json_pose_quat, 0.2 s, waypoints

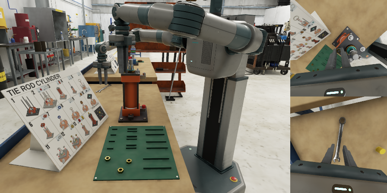R 483 -627 45, 0 0 -100, -66 76 0, 34. L 571 -80 247, 0 0 -100, -94 -35 0, 16. Base. Camera 962 745 430, -50 -80 -33, -85 53 1
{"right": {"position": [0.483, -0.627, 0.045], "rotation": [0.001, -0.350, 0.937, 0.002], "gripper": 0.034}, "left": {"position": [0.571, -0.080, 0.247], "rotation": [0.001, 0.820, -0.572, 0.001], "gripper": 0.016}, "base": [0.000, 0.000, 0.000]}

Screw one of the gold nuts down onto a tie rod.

{"left": {"rotation": [0.001, 0.819, -0.573, 0.001], "gripper": 0.000}}
